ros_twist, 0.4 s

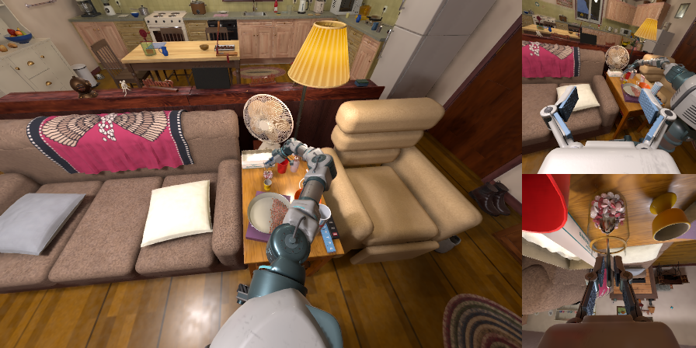R 251 -794 113, 62 14 -77, -23 97 -1, 15. L 476 193 531, 6 -100 -7, -98 -7 17, 96. Base. Head -72 50. Camera 62 -76 913, 19 -61 -77, -95 -31 0

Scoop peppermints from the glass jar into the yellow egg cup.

right_twist: {linear: {x: 0.010, y: 0.003, z: 0.010}, angular: {x: -0.01, y: 0.08, z: 0.00}}
right_gripper: {position: 0.016}
left_twist: {linear: {x: 0.000, y: 0.000, z: 0.000}, angular: {x: 0.00, y: 0.00, z: 0.00}}
left_gripper: {position: 0.096}
cmd_vel: {linear: {x: 0.000, y: 0.000}, angular: {z: 0.000}}
head: {pan: 0.00, tilt: 0.00}
